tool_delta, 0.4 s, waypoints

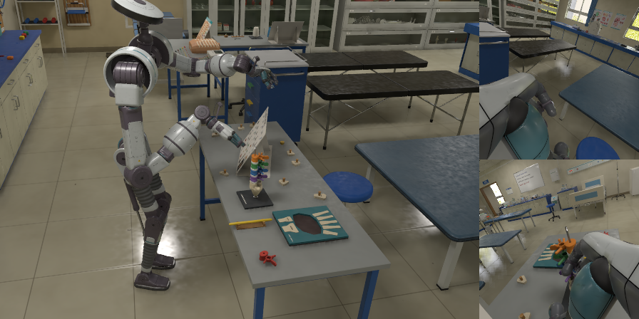R 46 960 2016, 73 66 17, 29 -7 -96, 31, tips 24 22 135, 24 93 136, 9 55 93. L 237 813 2508, 65 71 -29, -40 0 -92, 31, tips 24 -23 135, 24 -94 137, 9 -54 93. Base. Camera 1210, 2 46 89, 100 -3 0

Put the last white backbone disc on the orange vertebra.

R511350539537508463501t500500501i500500500m500500500 L500500500500500500501t500500500i500500499m500500500 B500500500
